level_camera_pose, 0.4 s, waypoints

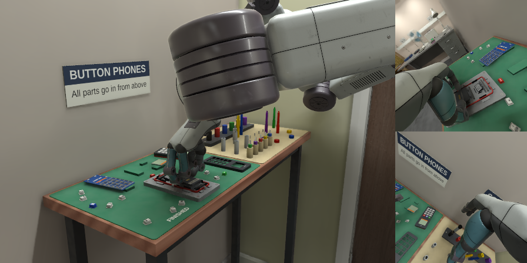R 80 88 1082, 0 100 0, -87 0 49, 119, tips 21 -14 152, 30 130 154, 6 130 155. L -28 321 758, 0 100 0, 56 0 83, 18, tips 24 -31 134, 26 -83 136, 9 -56 79. Camera 1146, 0 25 97, 100 1 0
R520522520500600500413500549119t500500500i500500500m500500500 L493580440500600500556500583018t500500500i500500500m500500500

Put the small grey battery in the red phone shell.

L493582440500600500555500583003t501487494i502514493
